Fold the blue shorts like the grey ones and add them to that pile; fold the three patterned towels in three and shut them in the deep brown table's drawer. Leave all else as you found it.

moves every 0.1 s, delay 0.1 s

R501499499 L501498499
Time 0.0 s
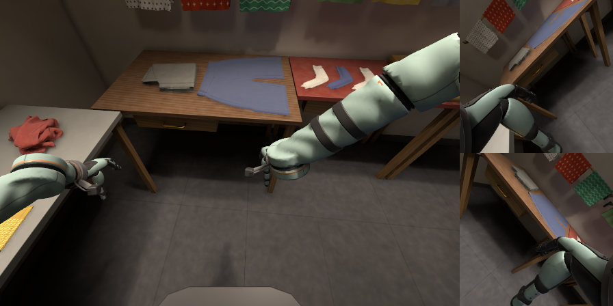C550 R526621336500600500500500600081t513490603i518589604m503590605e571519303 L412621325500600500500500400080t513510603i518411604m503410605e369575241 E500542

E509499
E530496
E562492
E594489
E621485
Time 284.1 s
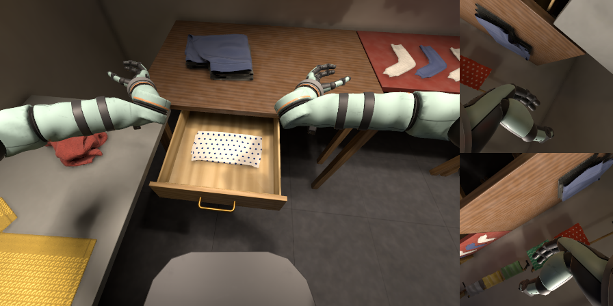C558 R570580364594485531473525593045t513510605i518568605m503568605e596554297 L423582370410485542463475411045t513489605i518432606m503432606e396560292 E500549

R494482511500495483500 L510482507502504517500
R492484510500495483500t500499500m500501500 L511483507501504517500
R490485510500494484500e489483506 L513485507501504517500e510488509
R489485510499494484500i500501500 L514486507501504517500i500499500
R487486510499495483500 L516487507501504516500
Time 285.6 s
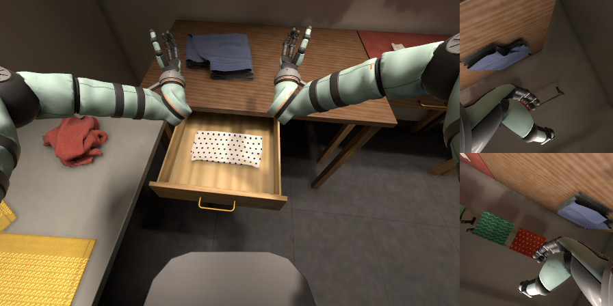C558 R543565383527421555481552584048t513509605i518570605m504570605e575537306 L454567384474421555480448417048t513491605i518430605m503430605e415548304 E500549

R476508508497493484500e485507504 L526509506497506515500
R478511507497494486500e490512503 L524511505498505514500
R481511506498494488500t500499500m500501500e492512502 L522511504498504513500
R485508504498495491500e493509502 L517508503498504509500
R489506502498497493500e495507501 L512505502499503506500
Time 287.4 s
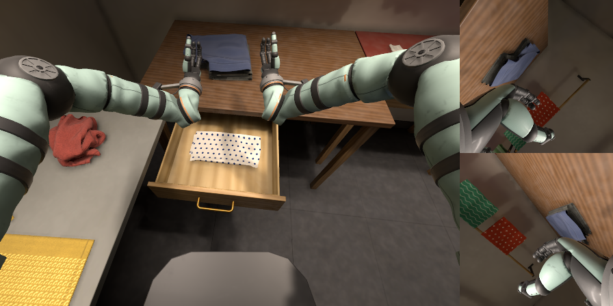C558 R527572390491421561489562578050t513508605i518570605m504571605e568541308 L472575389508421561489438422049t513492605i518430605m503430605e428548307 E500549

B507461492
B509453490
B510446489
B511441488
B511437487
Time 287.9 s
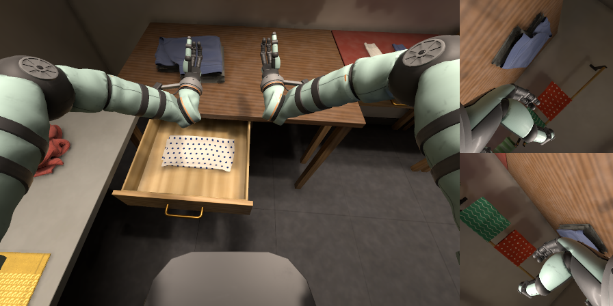C558 R527573389491421561489562578050t513508605i518570605m504571605e565541307 L472575389508421561489438422049t513492605i518430605m503430605e424547306 E500549

B512436487
B512436487
B511437487
B511440487
B510446488
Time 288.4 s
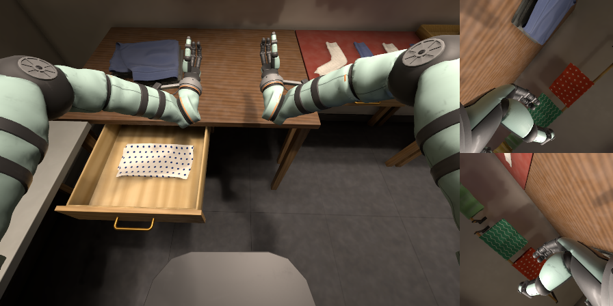C558 R526573389491421561489562578050t513508605i518570605m504571605e563541307 L472575389508421561490438422049t513492605i518430605m503430605e423547305 E500549

B509452490
B507460492
B506469494
B504479496
B502490498
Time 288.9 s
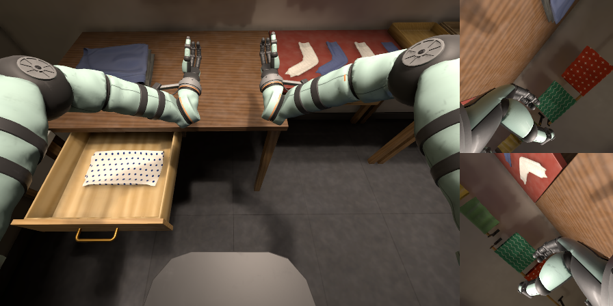C558 R526573389492421561488562578050t513508605i518570605m504571605e565541307 L471575389508421561490438422049t513492605i518430605m503430605e424547306 E500549

hold
hold
hold
hold
hold
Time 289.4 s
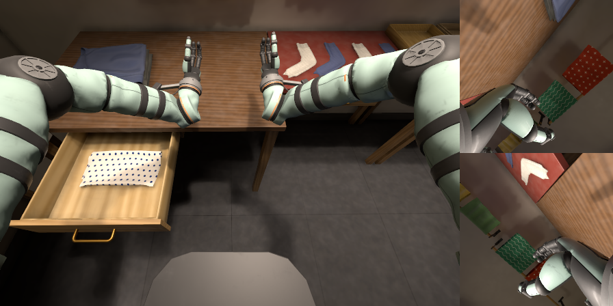C558 R527573389491421561489562578050t513508605i518570605m504571605e568541308 L472575389508421561489438422049t513492605i518430605m503430605e428547307 E500549

E500491
E500471
E500450
E500443
E500458
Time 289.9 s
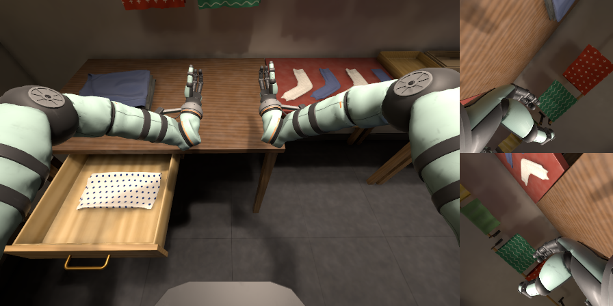C550 R527575387491421561489562578050t513508605i518570605m504571605e568543306 L472578387508421561489438422049t513492605i518430605m503430605e427550305 E500541

hold
hold
hold
hold
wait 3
B504500500
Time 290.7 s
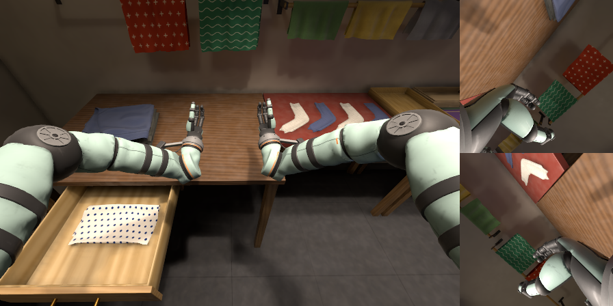C544 R527577386491421561489562578050t513508605i518570605m504571605e568545304 L472580386508421561489438422049t513492605i518430605m503430605e427552303 E500534

B511500500
B519500500
B526500500
B534500500
B541500500
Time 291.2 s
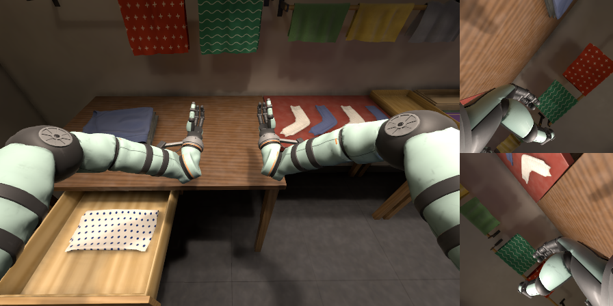C544 R527577387491421561489562578050t513508605i518570605m504571605e567546306 L472580387508421561489438422049t513492605i518430605m503430605e428552305 E500534

B546500500
B550501501
B555501501
B558500500
B559500500
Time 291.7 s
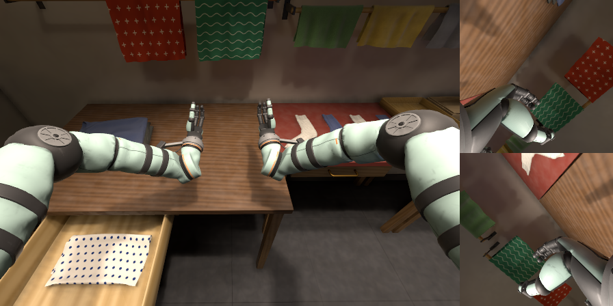C544 R527577386491421561489562578050t513508605i518570605m504571605e568546305 L472580386508421561489438422049t513492605i518430605m503430605e427552304 E500534

B559501500
B558501500
R499497497 B557500501
B554500501
B549501500
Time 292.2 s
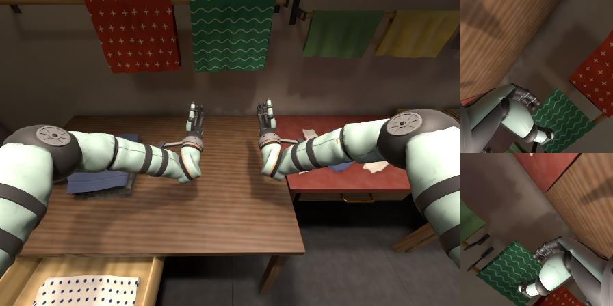C544 R527577386491421561489562578050t513508605i518570605m504571605e568545304 L472580386508421561489438422049t513492605i518430605m503430605e427552303 E500534

B544501500
B539500500
B532500500
B524500500
B516500500
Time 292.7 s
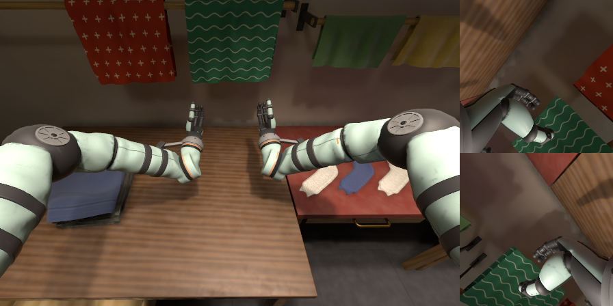C544 R527577385491421561489562578050t513508605i518570605m504571605e568545303 L472580385508421561489438422049t513492605i518430605m503430605e427551302 E500534

B508500500
hold
hold
hold
hold
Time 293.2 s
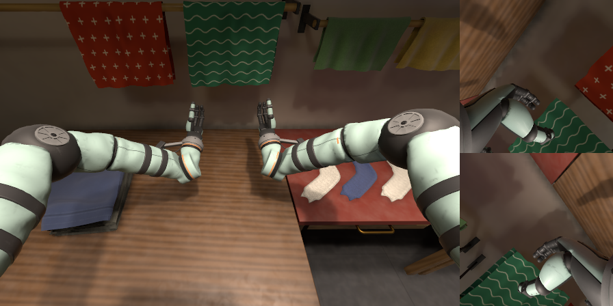C544 R527577386491421561489562578050t513508605i518570605m504571605e568545304 L472579385508421561489438422049t513492605i518430605m503430605e427552304 E500534

hold
hold
hold
hold
hold
